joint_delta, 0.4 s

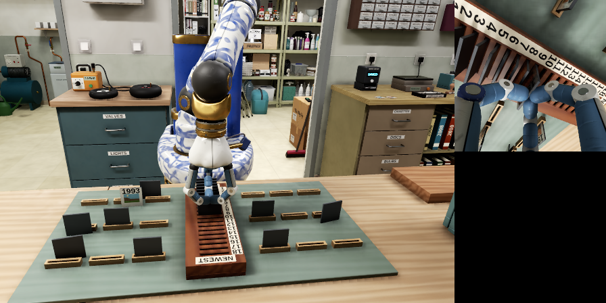R joints -44 31 -56 107 31 55 -24, 507 3 70, 6 -2 -100, 100 -1 6, 2, tips 0 -11 132, 6 4 132, -7 4 132. Torso joints 509. Base. Camera 1072 -52 414, -92 15 -37, 15 99 2

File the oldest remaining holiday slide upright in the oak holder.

R498497497497496505503505t500497500i503502500m497501500 B500500500
